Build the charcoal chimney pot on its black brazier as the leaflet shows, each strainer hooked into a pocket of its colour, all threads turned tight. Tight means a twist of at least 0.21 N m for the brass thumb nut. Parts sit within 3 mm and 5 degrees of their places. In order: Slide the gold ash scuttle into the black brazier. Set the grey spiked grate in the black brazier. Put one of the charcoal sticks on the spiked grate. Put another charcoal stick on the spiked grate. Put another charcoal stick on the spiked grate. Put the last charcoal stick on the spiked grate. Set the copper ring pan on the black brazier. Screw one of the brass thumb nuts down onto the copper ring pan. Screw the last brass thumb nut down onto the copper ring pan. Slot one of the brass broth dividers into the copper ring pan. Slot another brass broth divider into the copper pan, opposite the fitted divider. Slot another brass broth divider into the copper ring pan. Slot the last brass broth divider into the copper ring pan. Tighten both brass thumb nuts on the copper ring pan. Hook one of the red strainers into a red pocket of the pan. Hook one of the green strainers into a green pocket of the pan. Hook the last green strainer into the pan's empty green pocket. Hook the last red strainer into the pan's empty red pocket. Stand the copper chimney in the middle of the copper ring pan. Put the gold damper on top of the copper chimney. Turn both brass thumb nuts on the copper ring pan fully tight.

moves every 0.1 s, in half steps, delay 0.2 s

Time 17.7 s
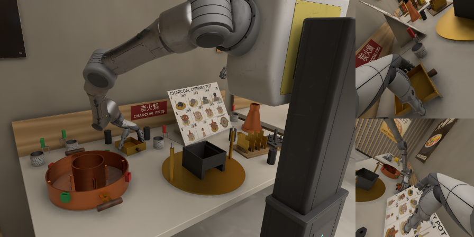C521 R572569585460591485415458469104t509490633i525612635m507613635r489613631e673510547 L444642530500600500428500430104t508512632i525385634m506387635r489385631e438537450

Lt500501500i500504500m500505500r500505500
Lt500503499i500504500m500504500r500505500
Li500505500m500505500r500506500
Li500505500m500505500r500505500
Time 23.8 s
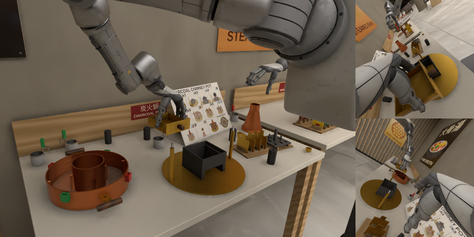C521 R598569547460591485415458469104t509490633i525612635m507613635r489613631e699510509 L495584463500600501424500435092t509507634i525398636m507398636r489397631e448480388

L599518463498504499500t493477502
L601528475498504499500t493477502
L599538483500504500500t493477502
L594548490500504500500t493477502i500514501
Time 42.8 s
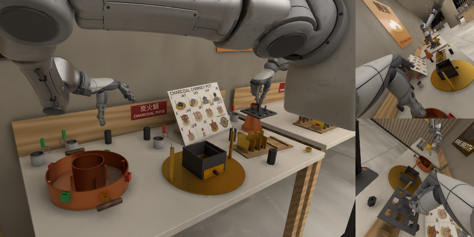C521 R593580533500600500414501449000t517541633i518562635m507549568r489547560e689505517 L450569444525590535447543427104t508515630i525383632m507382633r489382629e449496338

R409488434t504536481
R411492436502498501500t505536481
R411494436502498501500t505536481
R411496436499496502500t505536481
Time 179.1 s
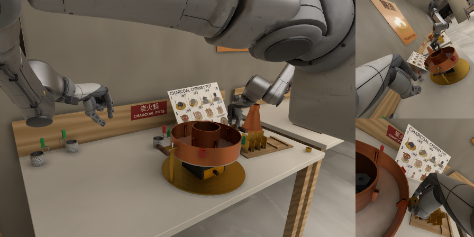C521 R562606511500600500468500595011t515532634i517568635m507549567r489547560e639504513 L445569426522591537455542422008t516467634i517433636m507453580r489457571e445490319

Rt505538483
Rt505538483
Rt505538483
Rt502521494i502481494
Rt500499500i500499500
Ri500501500
hold
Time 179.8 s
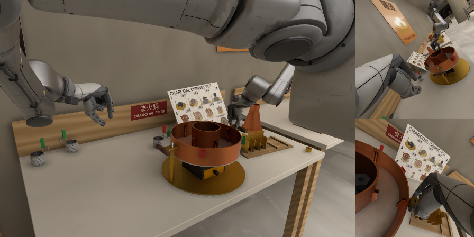C521 R562606511500600500469500595011t515531634i518568635m507549567r489547560e639504513 L445569426522591537455542422008t516467634i517433636m507453580r489457571e445490319

Rt500500499i500500499
Rt500499500
Rt499495500i500503500m500500501
Rt499491500i500509500m500499506r500498505
Ri499512500
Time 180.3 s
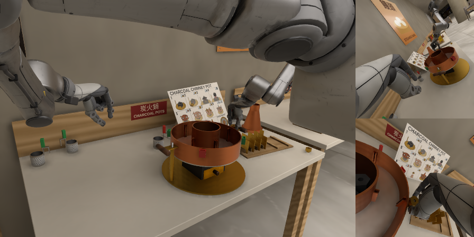C521 R562606511500600500470500595015t515529633i517572635m507549567r489547560e638504513 L445569426522591537455543422008t516467634i517433636m507453580r489457571e445490319

Rt499496500i499507500m500500506r500499506
Ri499501500m500500506r500499506
Rm500500506r500499505
Rm500499505r500498504
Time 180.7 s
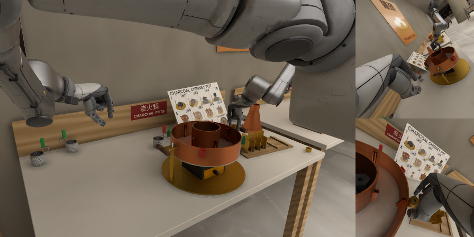C521 R562606511500600500470500595028t514521634i517582635m507548573r489545565e638504513 L445569426522591537455543422008t516467634i517433636m507453580r489457571e445490319

Rr500499502
R503486500
R504466501
R521458516500494500500
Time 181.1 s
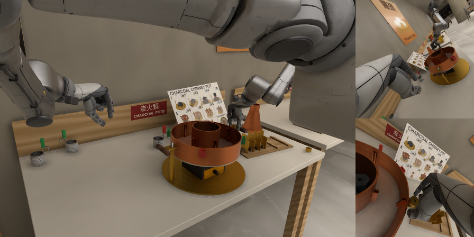C521 R562605511500600500470500595026t514521634i516580635m507547580r489543571e638504513 L445569426522591537455543422008t516467634i517433636m507453580r489457571e445490319

R547466537500484500500e565458492
R571478558500478500500e589454486
R585490566499476502500e598462478
R591498566499474502500e598470472
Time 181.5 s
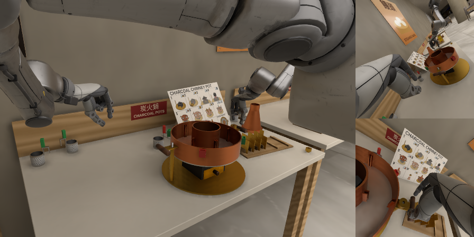C521 R568598517500600500463500593026t514521634i516580635m507547580r489543571e646498512 L444569426522590537455543422008t516467634i517433636m507453580r489457571e445490320

R590500563500474500500
R591500558500474500500
R595498554500474500500
R600498547499474502500
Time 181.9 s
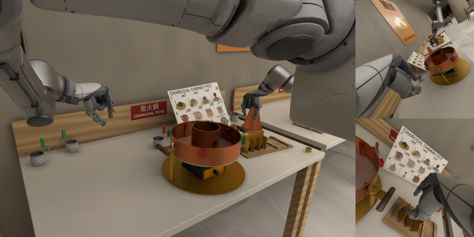C521 R584598529500600500448500586026t514521634i516580635m507547580r489543571e666491507 L445569426522591537455543422008t516467634i517433636m507453580r489457571e445490320

R601498543500474503500
R603498534500474503500
R606500527500474500500
R608502518500474500500
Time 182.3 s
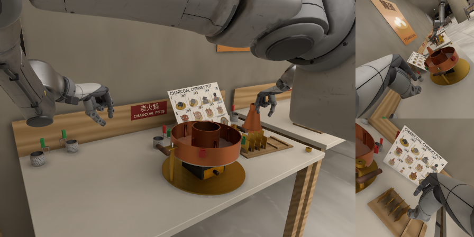C521 R607598541500600500431500572026t514521634i516580635m507547580r489543571e683489498 L445569426522590537455543422008t516467634i517433636m507453580r489457571e445490320

R609502509499474502500
R610506502499476502500
R609512496500476500500
R604522490500474500500
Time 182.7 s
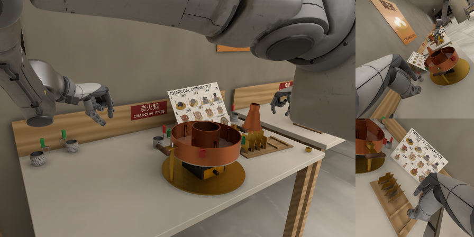C521 R630598545500600500418500557026t514521634i516580635m507547580r489543571e698491487 L445569426522591537455543422008t516467634i517433636m507453580r489457571e445490320

R602532486500474500500
R598546482500474500500
R590556482500474500500
R579570483500474500500
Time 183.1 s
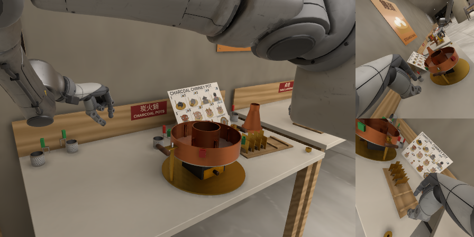C521 R649602543500600500410500543026t514521634i516580635m507547580r489543571e706495479 L445569426522591537455542422008t516467634i517433636m507453580r489457571e445490320

R562582485500474500500
R543582488498478499500
R523572493500484497500
R508552496501492498500
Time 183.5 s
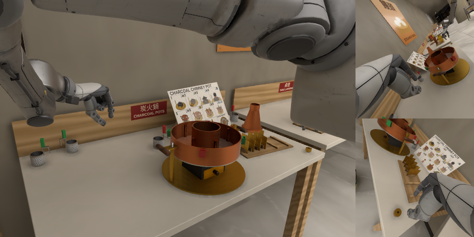C521 R667619540499600500403499523026t514521634i516580635m507547580r489543571e707507478 L445569426521591537455542422008t516467634i517433636m507453580r489457571e445490320

R501532496
R501516496
R501506498501500498500
R501502498
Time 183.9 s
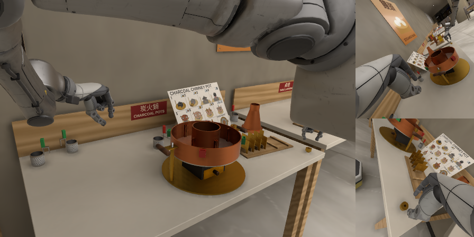C521 R669630540499600500402499517026t514521634i516580635m507547580r489543571e705518479 L445569426521591537455542422008t516467634i517433636m507453580r489457571e445490320

hold
hold
hold
hold
hold
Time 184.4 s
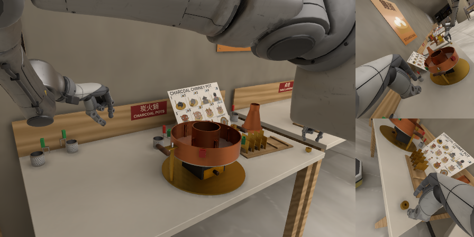C521 R669630540500600500401500517026t514521634i516580635m507547580r489543571e704519479 L445569426521591537455542421008t516467634i517433636m507453580r489457571e445490320

R497496498
hold
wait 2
R500518497500498500500
R498536496500496500500
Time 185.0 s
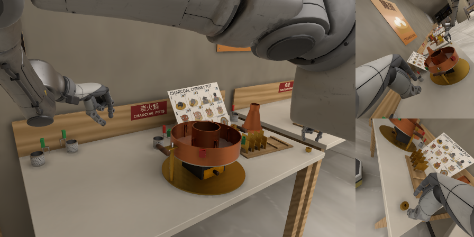C521 R669630540500600500401500517026t514521634i516580635m507547580r489543571e705519479 L445569426522591537455542422008t516467634i517433636m507453580r489457571e445490320

R496546495
R498544496500498500500
R500538497
R501530498
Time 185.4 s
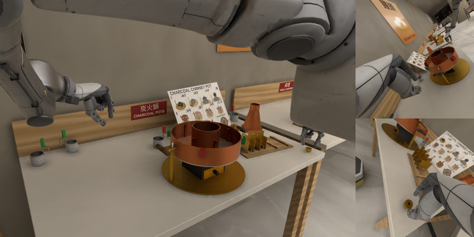C521 R668638539500600500401500515026t514521634i516580635m507547580r489543571e702525479 L445569426521591537455542421008t516467634i517433636m507453580r489457571e445490320

R500516497
hold
hold
Rt500501500
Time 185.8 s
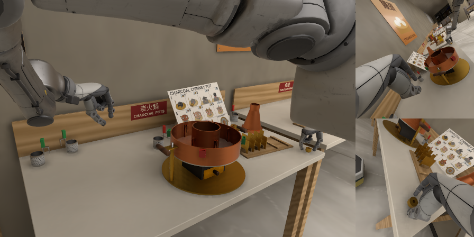C521 R668644539500600500401500515026t514521634i516580635m507547580r489543571e700532479 L445569426521591537455542422008t516467634i517433636m507453580r489457571e445490320

Rt501504500i500497500
R501498498
Ri500496500
Rt501503500i500497500
Ri500497500
Rt501503500i500497500
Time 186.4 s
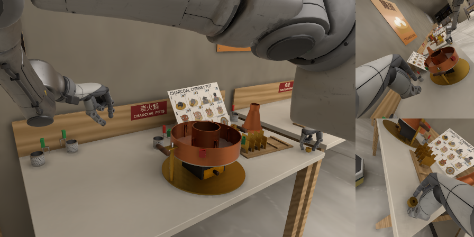C521 R668643539500600500401500515022t514525634i516578635m507547580r489543571e700532479 L445569426522591537455542421008t516467634i517433636m507453580r489457571e445490320

Ri500497500
Rt501503500i500497500
Ri500497500
Rt501503500i500497500
Rt501503500i500497500
Ri500497500
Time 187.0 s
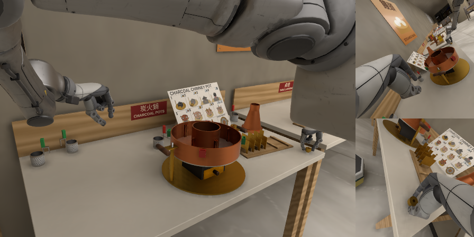C521 R668643539500600500401500515014t515529634i517572635m507547580r489543571e700532479 L445569426521591537455542422008t516467634i517433636m507453580r489457571e445490320

Rt500501500i500498500
Rt500506498i501493498m500500498r500500498
Rt501512497i502488497m500500496r500500497
R501494498t501513496i502488496r500500497
R498476499t501513497i501488497m500500497r500500497
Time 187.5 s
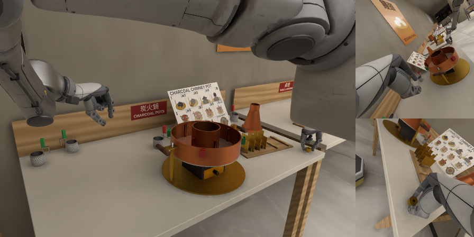C521 R668643539500600500401500515013t515530634i517571635m507547580r489543571e700532479 L445569426522591537455542422008t516467634i517433636m507453580r489457571e445490320

R495452496t501513497m500500497r500500497
R489426491t501513497m500500497r500500497
R483408489t501513497m500500497r500501497e522410507
R471400485t501512497i502487496m500500497r500501497e520400500
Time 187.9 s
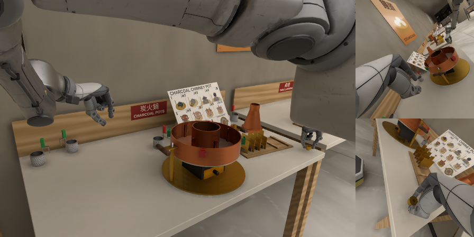C521 R668639539500600500401500515011t515531634i517570635m507547575r489543567e702527479 L445569426521591537455542421008t516467634i517433636m507453580r489457571e445490320

R458400480t501512497m500500497r500501497
R447408474t500512497m500500497r500501497
R438416469t501513496m500501497
R429424465t501513496r500501499
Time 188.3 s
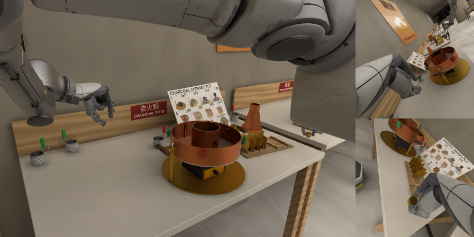C521 R662619536500600500401500515011t515531634i516570635m507547571r489544563e706507479 L445569426522591537455542422008t516467634i517433636m507453580r489457571e445490320

R423432463t501513497r500502499
R418440462t500513497
R417448460t500513497
R412456457t501513496
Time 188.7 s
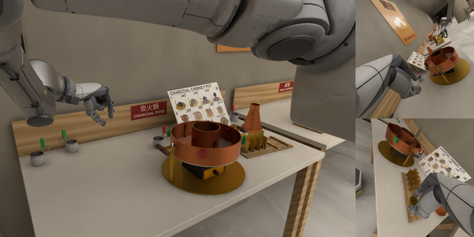C521 R647603529500600500401500515011t515531634i516569635m507548568r489546561e707493477 L445569426522591537455542422008t516467634i517433636m507453580r489457571e445490320

R409464457t500513496
R405472456t500513496
R403480455t500513497
R403486452t500513497
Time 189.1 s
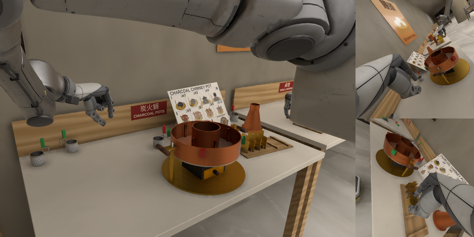C521 R629594521500600501401500515011t515531634i516569635m507548568r489547560e705488479 L445569426521591537455542422008t516467634i517433636m507453580r489457571e445490320

R403492452t500513497
R402494454t500513496
R406496457t500513496
R432496467t500513496
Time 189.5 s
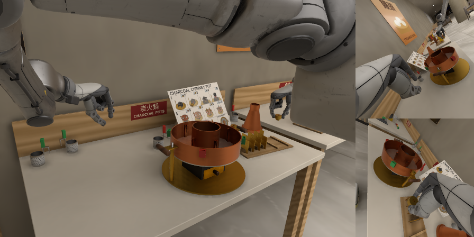C521 R611591513500600501401500515012t515531634i516569635m507548568r489547560e697488488 L445569426521591537455542421008t516467634i517433636m507453580r489457571e445490320

R460496479498500499500t500513497
R477498484t500513497e456484524
R472502481497500500500t500513497e435474531
R470502479t500513496e388440540
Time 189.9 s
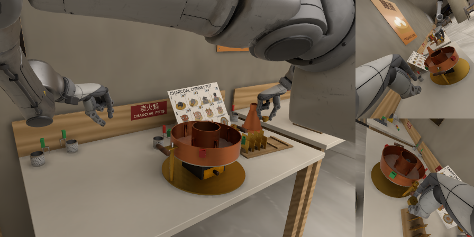C521 R593591505500600500401500515011t515531634i516569635m507548568r489547560e681483498 L444569426522591536455542422008t516467634i517433636m507453580r489457571e445490320

R476496489500500500500t500513496e386430533
R479496494t500513496e425460518
R479506488501500498500t500513496e462500513
R479514484t500513497e472520513
